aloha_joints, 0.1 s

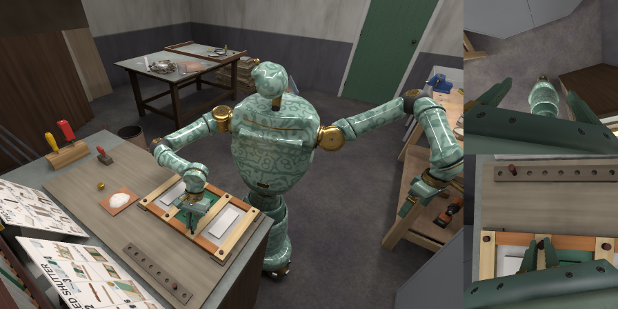R joints 82 44 -72 112 98 -111 99, 532 -190 87, 35 0 -94, 1 -100 0, 14. L joints 41 131 -39 113 149 -91 67, 283 538 218, 0 0 -100, 70 -71 0, 110. Torso joints 284. Base. Camera 978 119 827, -75 -26 -61, -34 94 1
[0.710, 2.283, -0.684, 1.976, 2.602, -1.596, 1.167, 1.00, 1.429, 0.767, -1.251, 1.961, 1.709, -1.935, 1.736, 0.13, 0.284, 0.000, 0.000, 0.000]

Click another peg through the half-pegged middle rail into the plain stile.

[0.710, 2.284, -0.684, 1.977, 2.602, -1.596, 1.167, 1.00, 1.411, 0.774, -1.249, 1.974, 1.671, -1.918, 1.731, 0.05, 0.284, 0.000, 0.000, 0.000]
